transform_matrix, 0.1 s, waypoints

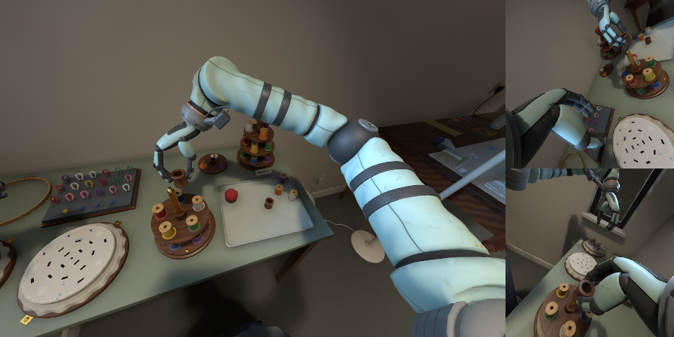R 488 18 237, -34 4 -94, 12 99 0, 22, tips 13 22 104, 20 56 105, 5 56 105. L 466 295 272, 0 -1 -100, -82 57 0, 39, tips 12 -13 104, 20 -65 105, 5 -65 105. Base. Head -20 31. Camera 213 -29 518, 64 -29 -71, -33 -94 9
right matrix: -0.930 0.125 -0.345 0.488 0.118 0.992 0.041 0.018 0.347 -0.002 -0.938 0.237; gripper: 0.022; thumb: 0.013 0.022 0.104; index: 0.020 0.056 0.105; middle: 0.005 0.056 0.105
left matrix: -0.570 -0.822 -0.001 0.466 -0.822 0.570 -0.007 0.295 0.007 -0.003 -1.000 0.272; gripper: 0.039; thumb: 0.012 -0.013 0.104; index: 0.020 -0.065 0.105; middle: 0.005 -0.065 0.105
base: 0.000 0.000 0.000
head: -0.346 0.546

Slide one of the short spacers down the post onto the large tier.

right matrix: -0.934 0.134 -0.330 0.488 0.125 0.991 0.048 0.044 0.334 0.003 -0.943 0.239; gripper: 0.007; thumb: 0.014 0.036 0.100; index: 0.019 0.049 0.103; middle: 0.005 0.050 0.102
left matrix: -0.568 -0.823 -0.002 0.466 -0.823 0.568 -0.010 0.295 0.010 -0.004 -1.000 0.272; thumb: 0.013 -0.014 0.104; index: 0.020 -0.066 0.105
base: 0.000 -0.001 0.000
head: -0.338 0.546
